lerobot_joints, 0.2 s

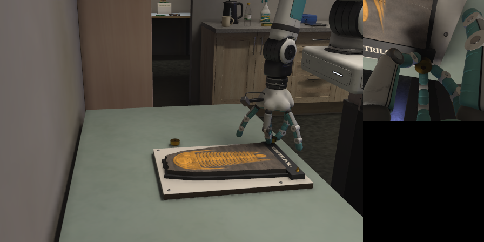R joints -25 24 142 1 14 156, 347 134 901, 0 0 -100, -66 -75 0, 24, tips 0 -20 147, 89 -29 145, 12 17 147, -11 16 147, -89 -29 145. Torso joints 762. Base. Camera 778 1144 1332, -15 -93 -34, -99 16 1
{"j1.pos": -24.7, "j2.pos": 23.9, "j3.pos": 142.0, "j4.pos": 0.7, "j5.pos": 14.0, "j6.pos": 155.6, "grip.pos": 15, "thumb_x.pos": 0.0, "thumb_y.pos": -20.4, "thumb_z.pos": 146.6, "index_x.pos": 89.1, "index_y.pos": -29.0, "index_z.pos": 145.0, "middle_x.pos": 11.6, "middle_y.pos": 16.7, "middle_z.pos": 147.1, "ring_x.pos": -11.1, "ring_y.pos": 15.9, "ring_z.pos": 146.9, "little_x.pos": -89.1, "little_y.pos": -29.2, "little_z.pos": 145.0, "t1.pos": 761.9, "forward.pos": 0.0, "left.pos": 0.0, "turn_left.pos": 0.0}

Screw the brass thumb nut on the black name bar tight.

{"j1.pos": -24.9, "j2.pos": 23.9, "j3.pos": 142.0, "j4.pos": 0.5, "j5.pos": 14.1, "j6.pos": 168.9, "grip.pos": 6, "thumb_x.pos": 0.0, "thumb_y.pos": -12.0, "thumb_z.pos": 142.7, "index_x.pos": 88.8, "index_y.pos": -28.8, "index_z.pos": 145.2, "middle_x.pos": 6.2, "middle_y.pos": 8.1, "middle_z.pos": 142.4, "ring_x.pos": -7.4, "ring_y.pos": 9.1, "ring_z.pos": 142.4, "little_x.pos": -88.8, "little_y.pos": -29.0, "little_z.pos": 145.2, "t1.pos": 761.9, "forward.pos": 0.1, "left.pos": 0.0, "turn_left.pos": 0.0}
